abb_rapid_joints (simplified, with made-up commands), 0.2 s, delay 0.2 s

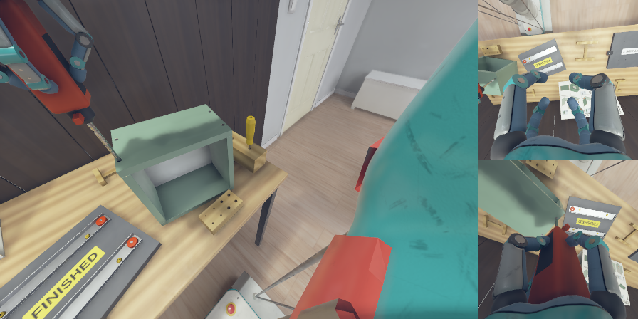R joints 79 29 -64 94 82 -95 4, 443 -48 391, 4 4 -100, 29 96 5, 34, tips 0 -24 120, 24 0 120, 0 23 122, -24 0 121. L joints 103 85 -80 125 116 -90 12, 338 292 522, -1 0 -100, -66 75 0, 48, tips 0 31 123, 31 0 123, 0 -30 123, -30 0 123. Torso joints 646. Base. Head -46 46. Camera 130 -58 462, 49 -50 -72, -72 -70 0
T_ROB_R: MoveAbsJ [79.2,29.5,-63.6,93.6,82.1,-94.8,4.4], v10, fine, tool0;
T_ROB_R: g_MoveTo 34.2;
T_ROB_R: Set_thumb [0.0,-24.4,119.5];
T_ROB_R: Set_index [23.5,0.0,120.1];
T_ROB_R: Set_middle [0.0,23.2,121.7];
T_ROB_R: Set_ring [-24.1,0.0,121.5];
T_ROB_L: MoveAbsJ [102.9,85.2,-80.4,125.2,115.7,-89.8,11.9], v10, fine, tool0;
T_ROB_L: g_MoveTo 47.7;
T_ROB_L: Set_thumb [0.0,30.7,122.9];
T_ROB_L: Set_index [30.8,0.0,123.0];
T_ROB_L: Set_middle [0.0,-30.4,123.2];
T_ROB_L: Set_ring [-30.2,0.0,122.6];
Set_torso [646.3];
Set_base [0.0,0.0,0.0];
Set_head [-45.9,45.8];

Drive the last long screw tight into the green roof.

T_ROB_R: MoveAbsJ [77.6,29.1,-64.8,93.0,80.9,-93.4,4.7], v50, fine, tool0;
T_ROB_R: g_MoveTo 19.4;
T_ROB_R: Set_thumb [0.0,16.0,88.8];
T_ROB_R: Set_index [-24.4,0.0,72.2];
T_ROB_R: Set_middle [0.0,-25.9,68.7];
T_ROB_R: Set_ring [25.9,0.0,68.1];
T_ROB_L: MoveAbsJ [102.8,84.9,-80.5,124.6,115.7,-89.9,11.6], v20, fine, tool0;
T_ROB_L: g_MoveTo 47.8;
T_ROB_L: Set_thumb [0.0,31.3,122.9];
T_ROB_L: Set_index [30.9,0.0,123.0];
T_ROB_L: Set_middle [0.0,-31.1,123.1];
T_ROB_L: Set_ring [-31.3,0.0,122.7];
Set_head [-45.8,45.8];
